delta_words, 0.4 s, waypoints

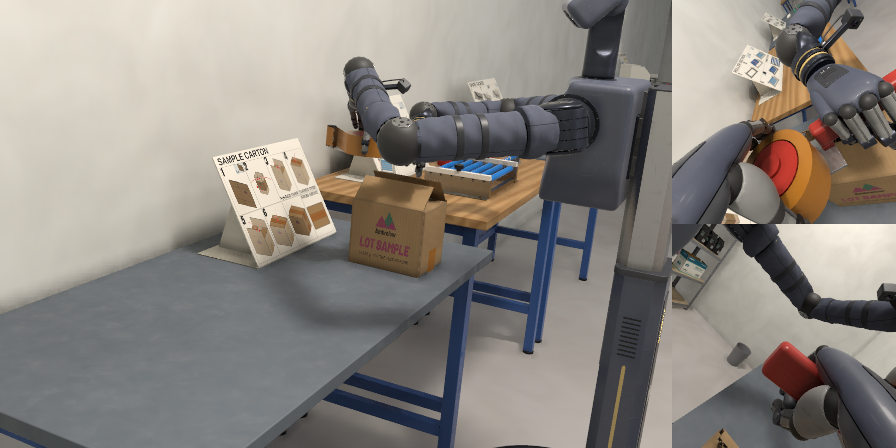R 229 396 1936, -12 86 -49, -11 -50 -86, 0, tips 17 42 120, 20 38 93, 5 33 76, -9 27 72, -17 26 93. L 102 335 1963, 3 99 13, -18 13 -98, 96, tips 14 2 125, 21 -116 117, 4 -115 120, -13 -112 119, -28 -110 99. Base. Camera 1446, 2 27 96, 100 -7 0

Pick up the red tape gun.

R right 0 tipaway 0t501522491i500494488m501500493r499502495l504499498 L right 1 tipaway 1 ccw 1t500503499i500496498m500497498r500496498l500497498 B500500500
